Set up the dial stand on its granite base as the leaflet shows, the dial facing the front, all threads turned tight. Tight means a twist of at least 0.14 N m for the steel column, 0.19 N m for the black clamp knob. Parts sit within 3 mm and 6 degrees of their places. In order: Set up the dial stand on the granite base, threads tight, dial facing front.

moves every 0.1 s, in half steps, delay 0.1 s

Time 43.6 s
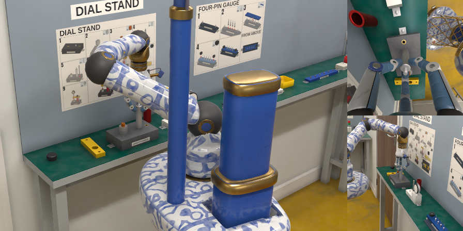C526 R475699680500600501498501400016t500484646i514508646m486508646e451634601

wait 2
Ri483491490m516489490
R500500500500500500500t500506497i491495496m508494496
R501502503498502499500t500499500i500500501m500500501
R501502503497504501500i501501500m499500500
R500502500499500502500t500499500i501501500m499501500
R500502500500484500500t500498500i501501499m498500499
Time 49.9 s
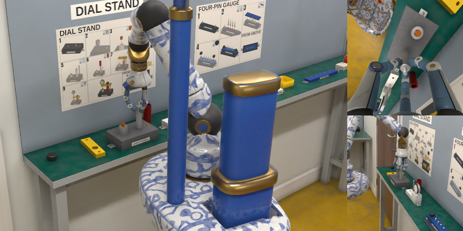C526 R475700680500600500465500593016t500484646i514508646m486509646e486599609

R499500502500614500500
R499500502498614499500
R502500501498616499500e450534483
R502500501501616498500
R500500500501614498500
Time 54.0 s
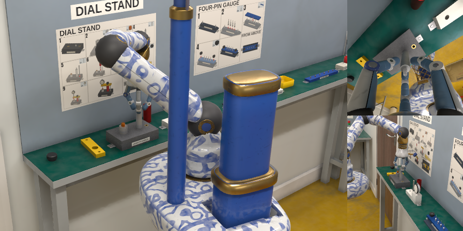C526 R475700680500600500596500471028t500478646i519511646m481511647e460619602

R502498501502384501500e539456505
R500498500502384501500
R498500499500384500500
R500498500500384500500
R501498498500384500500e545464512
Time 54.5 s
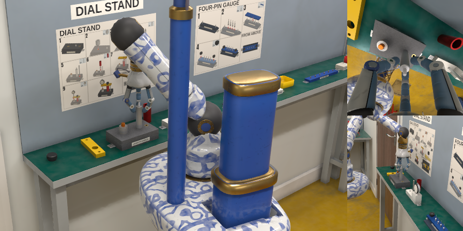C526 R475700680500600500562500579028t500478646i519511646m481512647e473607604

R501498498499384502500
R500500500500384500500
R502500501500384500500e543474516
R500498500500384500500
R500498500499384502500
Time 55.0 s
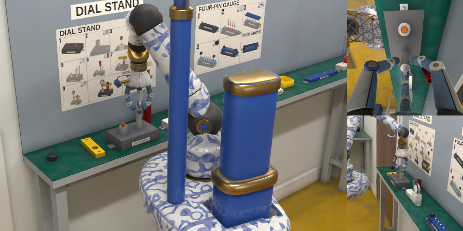C526 R475700680501600500469500595028t500478646i519511646m481512647e485599608

R500498500499384502500e537484515
R500500500500384500500
R500500500500386500500
R502498501501384503500
R500498500501384503500e524492509
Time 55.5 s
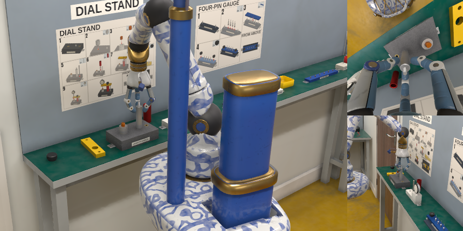C526 R475700680500600500401500516028t500478646i519511646m481512647e495595613

R500500500500384500500
R500500500500384500500
R500498500500384500500
R501498498502384501500
R500500500502384501500e513496506
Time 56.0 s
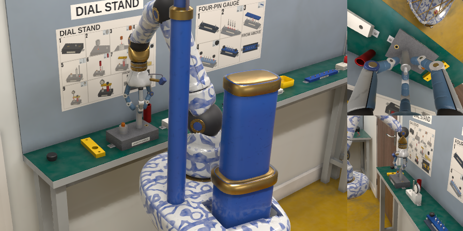C526 R475700680500600500440500420028t500478646i519511646m481512647e500594615

R500500500500390500500
R498500499500410500500
R502500501500436500500
R503500499499466502500
R500500500
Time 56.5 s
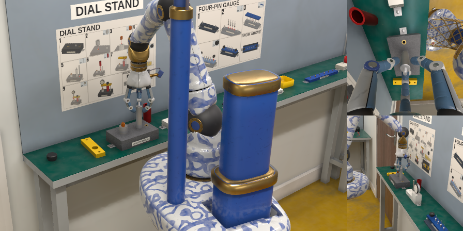C526 R475700680500600500507500400028t500478646i519511646m481512647e503594617

hold
hold
R500498500500502500500t500502500i498499500m502498500
R500498500500504500500t500504500i496498500m504497500
R500500500500506500500m504497500
R500500500500510500500t500504500i496498500m505497500
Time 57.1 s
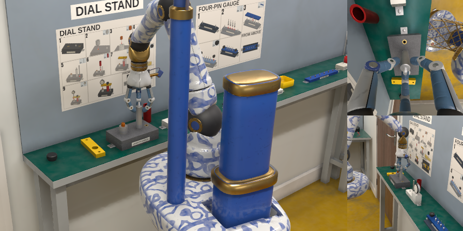C526 R475700680499600500506500400023t500480646i517510646m483510647e503594617

R500500500500520500500t500504500i496498500m505497500
R500500500500536500500t500504500i499499500m500500499
R500500500501564498500t500504498i494496497m507495496
R500500500499588497500t500514492i481490488m519488487e484504492
R500500500498602499500t500521487i472485480m529482479
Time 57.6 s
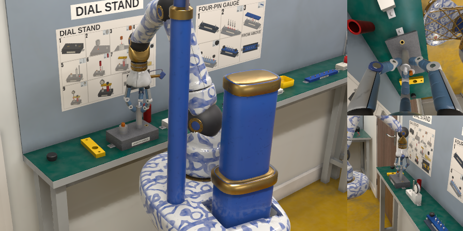C526 R475700680500600500468500405018t500483646i515508646m486509647e501594616

R500500500500610500500t500524485i469484476m531481475
R500498500500612500500t500523486i469485477m530481476e481504489
R500498500498614499500
R500498500499614497500m529480476
R500498500501614498500i469486477
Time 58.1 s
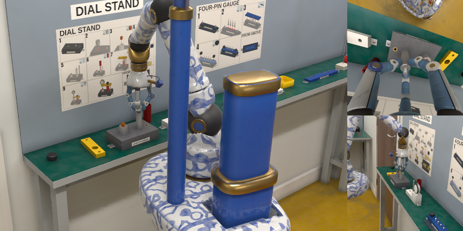C526 R475700680500600500402500479015t500485645i514507645m487509646e496595613

R500498500500614500500e474508485
R500498500500612500500
R500498500498612499500
R500498500498614499500e465514486
R500498500500614500500
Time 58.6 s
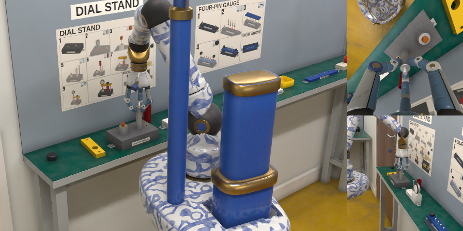C526 R475700680500600500434500575015t500485645i514507645m487509646e488598610

R500498500501614498500i469487478m528480477
R500498500498614499500e455524483
R499500502500612500500
R499500502500612500500
R500498500500614500500e452534484
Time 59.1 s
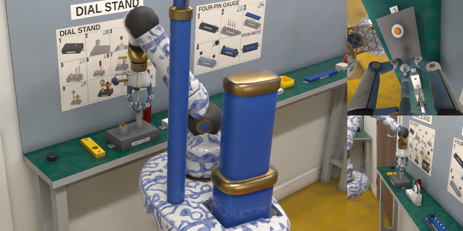C526 R475700680500600500533500594015t500484645i513507645m487508646e477604606

R500498500498614499500
R500500500498614499500
R502500501500612500500e454542489
R500500500501612498500
R500500500499614497500
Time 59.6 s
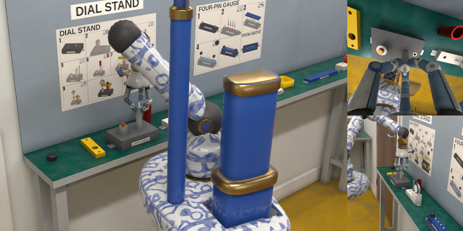C526 R475700680500600500599500517015t500485645i513508645m486508646e464615602

R500500500498612499500
R500500500500604500500e466544497
R500500500500594500500
R499500502500580500500
R499500502500568500500
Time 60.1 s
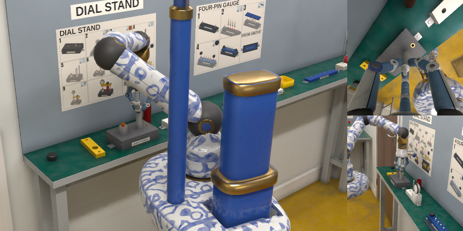C526 R475700680500600500570500428015t500485645i513508645m486508646e456626601

R499500502500556500500e484528501
R499500502500546500500
R499500502500538500500
R499500502500532500500m529479477
R499500502500528500500
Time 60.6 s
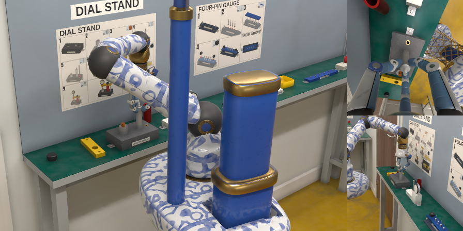C526 R475700680500600500531500405015t500485645i513508645m487509646e453631601

R499500502500524500500
R499500502500522500500i469487477m529478476
R499500502500522500500
R499500502500524500500
R499500502500522500500
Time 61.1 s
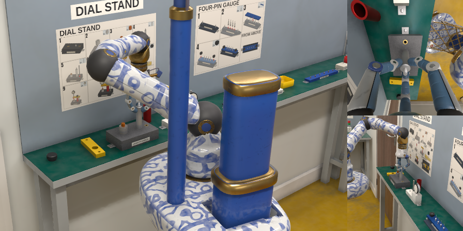C526 R475700680500600500508500400015t500485645i514507645m487509646e452633602

R501500503500516500500i467489477m527478476
R502500501500512500500
R502500501500510500500
R502500501500508500500e495510502
R501498503500508500500i466491477m526477477
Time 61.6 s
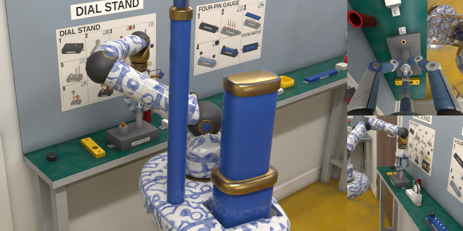C526 R475700680500600500495500400015t500485645i515506645m488509646e451635602

R501500503500508500500
R502500501500508500500
R500500500500508500500
R500500500500508500500
R502500501500508500500i466492477m526476477
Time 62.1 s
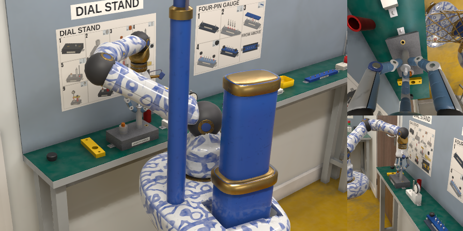C526 R475700680500600500489500401015t500485645i515506645m488509646e450636602

R501500503500510500500
R502500501500510500500
R500500500500510500500
R500500500500508500500
R502500501500508500500i465493476m526475476
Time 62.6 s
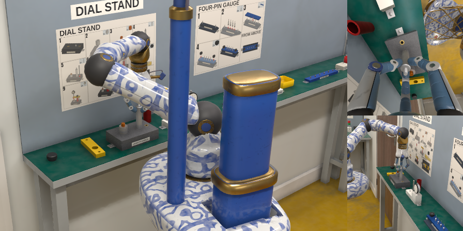C526 R475700680500600500481500402015t500485645i515506645m488509646e450636602

R502500501500510500500
R500500500500510500500
R500500500500496500500
hold
hold
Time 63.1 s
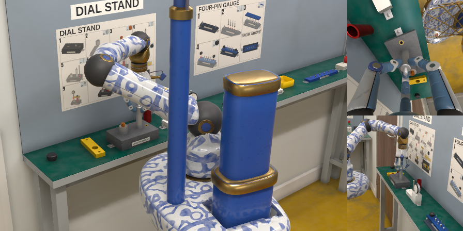C526 R475700680500600500480500402015t500485645i514507645m487509646e450636602

R500500500500502500500
hold
R500500500500504500500t500513494i478495489m517486489
Rt500501499i498500499m502498499
R502500501500506500500t500499500i500501500m499500500
R502500501500508500500t500499500i501501500m499500500
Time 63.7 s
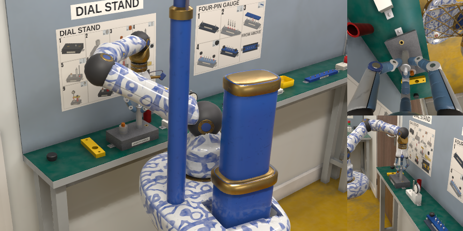C526 R475700680500600500478500402018t500483646i516507646m486510647e450636602

R502496501t500499500i501501500m499500500
R500490500t500498500i501502500m498500500
R500476500t500497499i501502499m498500499
R500462500t500498500
R500442500i501501500m498501500
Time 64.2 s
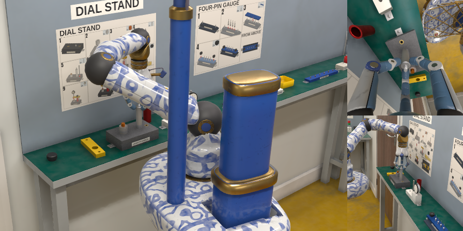C526 R475695680500600500476500403023t500480645i518509645m484511646e451634602

R499414502t500499501i501501501m498501500e512480503
R503402504500486500500t500498501i501501501e514478509
R506414505500458500500i501501501m498500501e523462508
R512440508500430500500e532448508
R516466514500408500500i501501500m499500500e539446507
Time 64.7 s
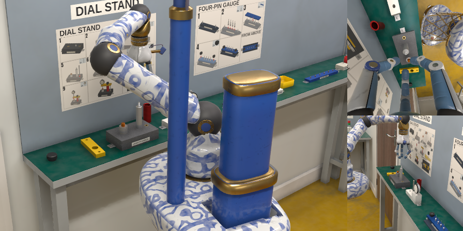C526 R477673681500600500513500401028t500478646i519510647m481511647e457625603

R517484515500398500500t500499500e541448506
R517492515500394500500e542450504
R516496514500394500500e544450505
R517498515502394501500e546452506
R517498515502394501500e548456507
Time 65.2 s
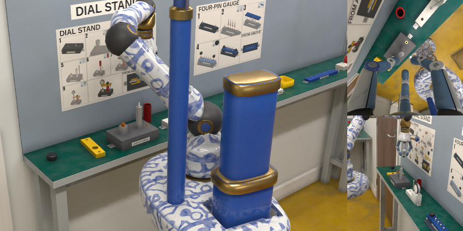C526 R481672685500600500585500448029t500477646i520511646m481511646e468611605

R517500515502394501500e550458510
R519502516502394501500e551460513
R519502516502394501500e552464516
R519502516502394501500
R521504516500394500500
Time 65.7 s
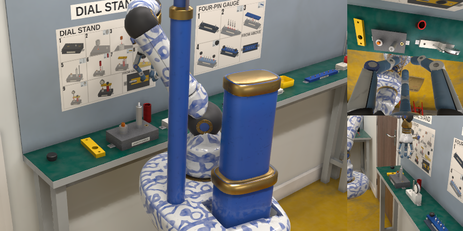C526 R486673689500600500590500543029t500477646i520511646m481511646e482601608

R520504518500394500500
R519506520502394501500
R522506519502394501500e537486520
R525508518502394501500e530492521
R524510520502394501500
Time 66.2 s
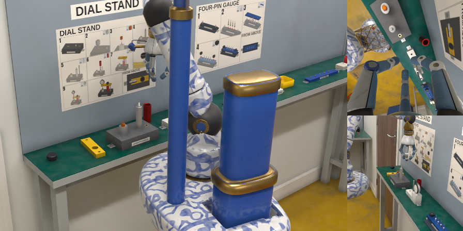C526 R492674694500600500512500599029t500477646i520511646m481511646e494596614

R525510523500394500500
R528510524500394500500
R531514528502396501500
R538520531502400501500e512506535
R549528541500406500500e506514545
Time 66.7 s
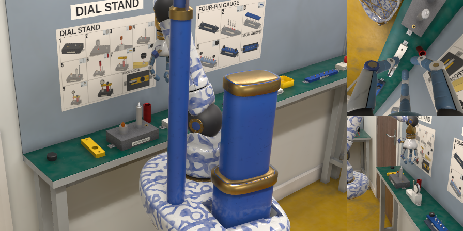C526 R500678701500600500425500566029t500477646i520511646m481511646e500596622

R553536547500430500500
R553540547502466501500
R545540541502490501500
R533536529
R521530516
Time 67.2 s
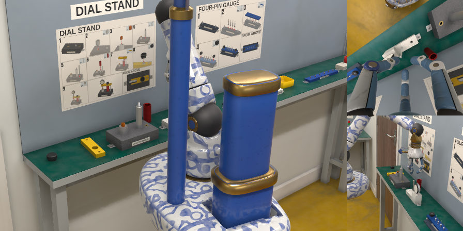C526 R513689712500600499408500538029t500477646i520511646m481511646e501602636

R510524507
R503520504
R500516500
R500512500
R500508500
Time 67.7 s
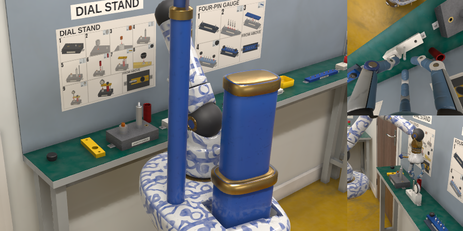C526 R514694713500600500408500538029t500477646i520511646m481511646e501604638

R500506500
hold
hold
hold
R501506498t500504500i496498500m504498500
R502516496
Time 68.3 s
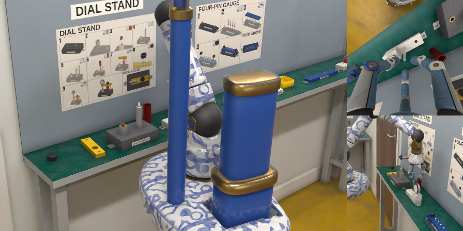C526 R514695713500600500408500538028t500478646i519511646m481511646e500604638

R502522496500498500500t500501500i499500500m500499500
R502524496t500504499i495497498m505497498
R501520498t500501500i499499500m501499500
R502514501t500504499i495497498m506497498
Rt500508496i490494495m510494495
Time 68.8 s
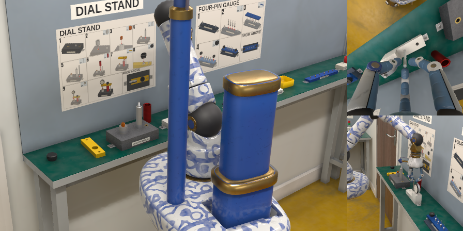C526 R514701713500600500407500538018t500483646i515508646m486508646e500605640

R500502500t500501500i499500500m501500500
Rt500497502i504502503m496503503
Ri507504504m493504504
Ri504502502m496502502
hold
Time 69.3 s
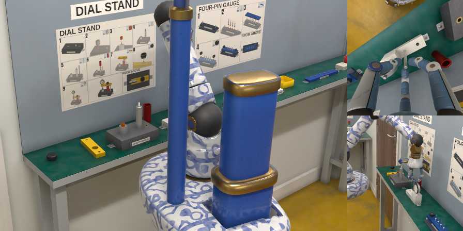C526 R514701713500600500407500538019t500482647i515509647m485509647e500605640

hold
Rt500504500i496498500m504498500
Rt500506500i495497500m505497500
Ri495497500
Rt500506500i495497500m505497500
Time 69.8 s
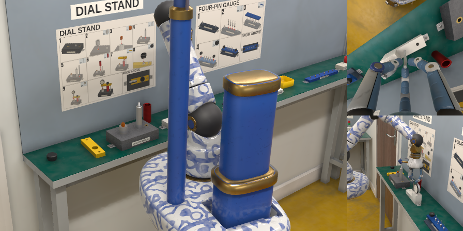C526 R514701713500600500407500538010t500487647i512507647m489507647e500605640

Rt500506500i495497500m505497500
Rt500506500i495497500m505497500
Rt500503498i495497497m505497497
Rt500507495i489494492m511494492
Rt500512492i483491488m517490488
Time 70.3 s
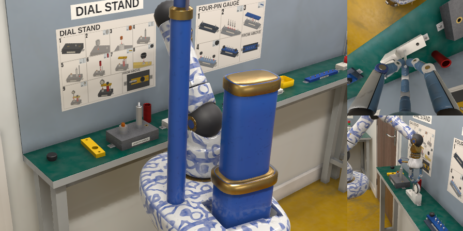C526 R514701713500600500407500538003t500491647i509505647m491505647e500605640

Rt500513492i483491488
R500496500t500512493i484491489
R500490500
R500480500
R499468497e497492488
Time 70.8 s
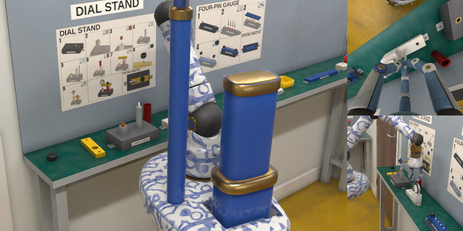C526 R514699713500600500407500538002t500492646i508504646m492505646e500604639

R491458491500492500500
R467450471500470500500
R445450452500448500500
R430458438500434500500
R421470432500428500500
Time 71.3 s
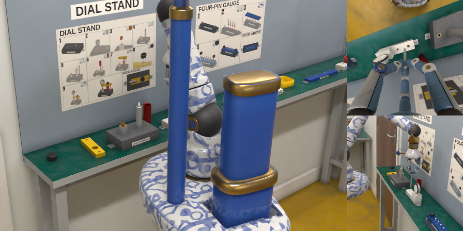C526 R504687704500600501400500505002t500492646i508504646m492505646e503597627

R420480431498426499500
R424486436498430499500
R437494446498440499500
R452502456499454502500
R464508468499466502500
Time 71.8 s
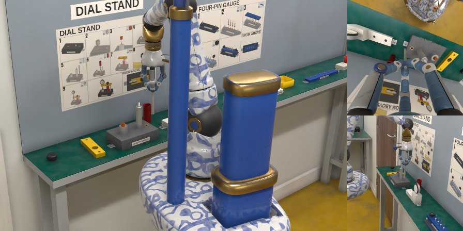C526 R485684688500600501414501448002t500492646i508504646m492505646e508592615

R474512479497476501500
R485516489498488499500
R495518496500496500500
R501516498
R500512500
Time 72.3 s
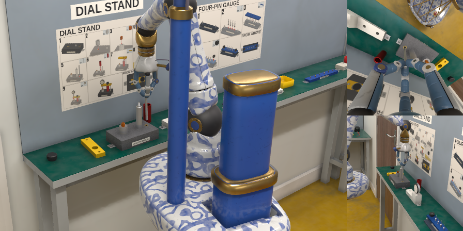C526 R482689685500600500421500439002t500492646i508504646m492505646e507592615

R500508500
R500504500
Ri484492490m517491489
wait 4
R500500500
R502504501
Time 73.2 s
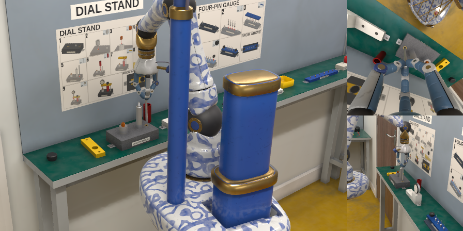C526 R482690685500600500421500439002t500492646i508505646m492505646e506592616

R502508501499500502500
R502510501498500504500
R502510501
R502510501499500502500
R500510500
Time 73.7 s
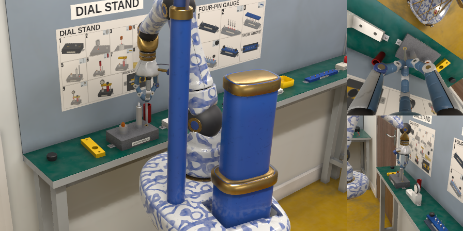C526 R482693685498600499421498439002t500492646i508505646m492505646e506593617

R500510500
R500508500e491504500
R502508501e491504500
R500510500
R500510500
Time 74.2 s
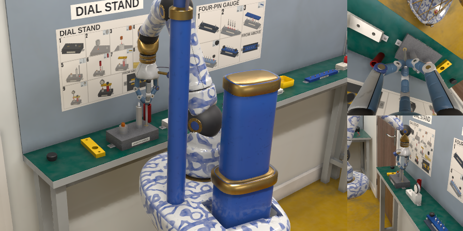C526 R482696685498600499421498439002t500492646i508505646m492505646e504594618

R500510500t500511494m518492488
R500508500
R500506500
R500504500
hold
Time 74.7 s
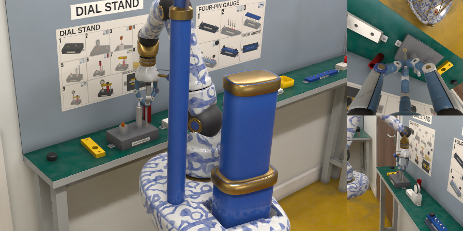C526 R482697685498600499421498439002t500492646i508505646m492505646e503594618

R500502500
hold
R500500500
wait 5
Rm516492489
R502500501500498500500t500505498i492496496m508496496
R502500501500496500500t500499500i500500501m501500500
R500500500500494500500i501500500m499500500
R500500500500494500500t500498500i501501500m499501500
